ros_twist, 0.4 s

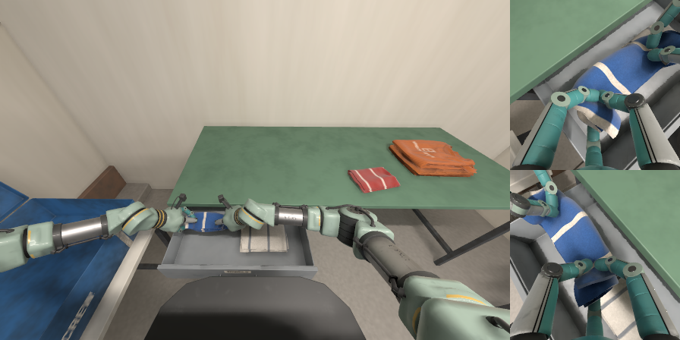R 489 125 839, 38 51 -78, 47 -83 -31, 7, tips 0 -13 144, 10 3 143, -11 5 144. L 490 258 839, 46 -40 -79, -25 -92 31, 5, tips 0 9 144, 6 4 139, -10 -10 145. Base. Head 0 42. Camera 109 2 1463, 74 0 -67, 0 -100 0

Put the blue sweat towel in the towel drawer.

right_twist: {linear: {x: 0.047, y: 0.001, z: -0.077}, angular: {x: 0.00, y: 0.00, z: 0.00}}
right_gripper: {position: 0.026}
right_thumb: {thumb_x: 0.000, thumb_y: 0.000, thumb_z: 0.000}
right_index: {index_x: 0.000, index_y: 0.000, index_z: 0.000}
right_middle: {middle_x: 0.000, middle_y: 0.000, middle_z: 0.000}
left_twist: {linear: {x: 0.046, y: -0.002, z: -0.076}, angular: {x: -0.02, y: -0.02, z: 0.04}}
left_gripper: {position: 0.028}
left_thumb: {thumb_x: 0.000, thumb_y: 0.000, thumb_z: 0.000}
left_index: {index_x: 0.000, index_y: 0.000, index_z: 0.000}
left_middle: {middle_x: 0.000, middle_y: 0.000, middle_z: 0.000}
cmd_vel: {linear: {x: 0.000, y: 0.000}, angular: {z: 0.000}}
head: {pan: 0.00, tilt: 0.00}
